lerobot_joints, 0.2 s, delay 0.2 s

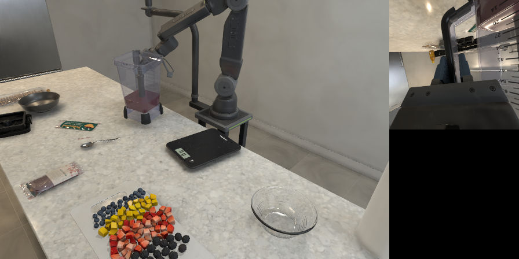R joints 58 -8 128 63 26 -80, 241 -292 173, 69 -37 -62, 48 88 1, 22. Camera 831 680 526, -60 -63 -50, -73 69 1
{"j1.pos": 58.0, "j2.pos": -8.3, "j3.pos": 128.5, "j4.pos": 63.4, "j5.pos": 25.7, "j6.pos": -79.6, "grip.pos": 23}

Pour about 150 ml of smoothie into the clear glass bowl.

{"j1.pos": 58.0, "j2.pos": -10.8, "j3.pos": 126.3, "j4.pos": 57.1, "j5.pos": 29.1, "j6.pos": -70.1, "grip.pos": 1}
